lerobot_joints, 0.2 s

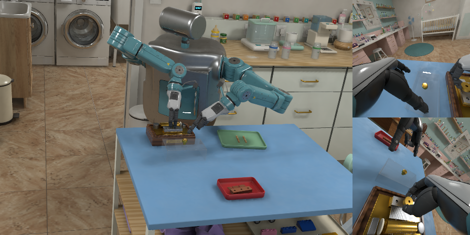R joints 133 3 -109 112 72 -72 108, 475 52 889, 0 1 -100, 100 10 0, 19, tips 15 28 124, 24 62 125, 7 63 125. L joints 87 54 -57 100 94 -64 28, 577 173 938, -19 -47 -86, -92 39 0, 68, tips 15 9 124, 15 -103 125, 6 -44 74. Torso joints 164. Base. Camera 2238 413 1680, -90 -18 -39, -23 97 9
{"right_j1.pos": 133.2, "right_j2.pos": 3.5, "right_j3.pos": -109.4, "right_j4.pos": 112.1, "right_j5.pos": 72.3, "right_j6.pos": -72.0, "right_j7.pos": 108.5, "right_grip.pos": 20, "right_thumb_x.pos": 15.1, "right_thumb_y.pos": 28.3, "right_thumb_z.pos": 124.3, "right_index_x.pos": 23.7, "right_index_y.pos": 62.0, "right_index_z.pos": 125.1, "right_middle_x.pos": 6.7, "right_middle_y.pos": 62.8, "right_middle_z.pos": 125.1, "left_j1.pos": 86.8, "left_j2.pos": 53.9, "left_j3.pos": -57.0, "left_j4.pos": 100.0, "left_j5.pos": 94.1, "left_j6.pos": -64.0, "left_j7.pos": 27.9, "left_grip.pos": 70, "left_thumb_x.pos": 15.2, "left_thumb_y.pos": 9.4, "left_thumb_z.pos": 123.9, "left_index_x.pos": 15.2, "left_index_y.pos": -102.7, "left_index_z.pos": 124.7, "left_middle_x.pos": 6.4, "left_middle_y.pos": -43.8, "left_middle_z.pos": 74.1, "t1.pos": 163.9, "forward.pos": 0.0, "left.pos": 0.0, "turn_left.pos": 0.0}

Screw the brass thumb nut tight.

{"right_j1.pos": 126.9, "right_j2.pos": -4.6, "right_j3.pos": -103.5, "right_j4.pos": 101.3, "right_j5.pos": 78.6, "right_j6.pos": -93.8, "right_j7.pos": 128.0, "right_grip.pos": 4, "right_thumb_x.pos": 17.0, "right_thumb_y.pos": 46.3, "right_thumb_z.pos": 119.0, "right_index_x.pos": 22.4, "right_index_y.pos": 55.3, "right_index_z.pos": 123.0, "right_middle_x.pos": 6.3, "right_middle_y.pos": 56.8, "right_middle_z.pos": 122.4, "left_j1.pos": 86.9, "left_j2.pos": 53.8, "left_j3.pos": -57.0, "left_j4.pos": 99.8, "left_j5.pos": 94.1, "left_j6.pos": -64.1, "left_j7.pos": 27.9, "left_grip.pos": 70, "left_thumb_x.pos": 15.3, "left_thumb_y.pos": 8.8, "left_thumb_z.pos": 123.9, "left_index_x.pos": 15.3, "left_index_y.pos": -102.6, "left_index_z.pos": 124.4, "left_middle_x.pos": 6.4, "left_middle_y.pos": -43.8, "left_middle_z.pos": 74.2, "t1.pos": 162.8, "forward.pos": 0.0, "left.pos": -0.1, "turn_left.pos": 0.0}
